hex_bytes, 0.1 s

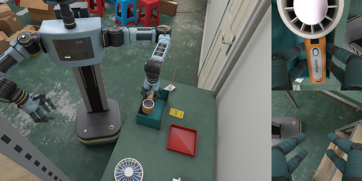R -394 686 442, 44 90 7, 15 0 -99, 38, tips 19 -27 131, 19 27 131, -19 27 131, -19 -27 131. L 92 754 605, 0 100 -1, -95 0 31, 29, tips 19 20 131, 19 -25 131, -19 -22 131, -19 23 131. Base. Camera 911, 1 76 65, 100 -1 0

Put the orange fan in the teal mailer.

800800800800800800A878008008008008008008008008008008008007EC7F8804800800800DEF800800800800800800800800800800800800800800800
